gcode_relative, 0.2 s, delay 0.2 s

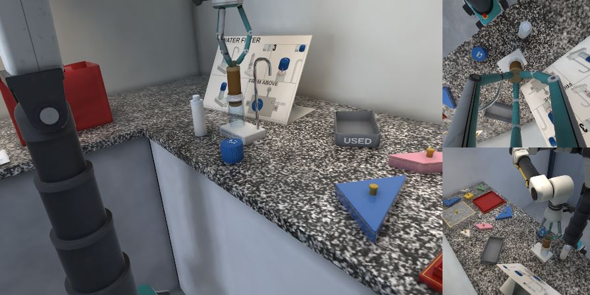R 514 1 230, 0 0 -100, 91 42 0, 16, tips 0 -14 199, 12 7 200, -14 8 199. Base. Camera -76 -712 377, 54 74 -41, 78 -62 -10

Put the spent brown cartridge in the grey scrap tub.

G91 G1 X30.2 Y-19.1 Z9.8 A0.0 B0.1 C-2.5 S1.4
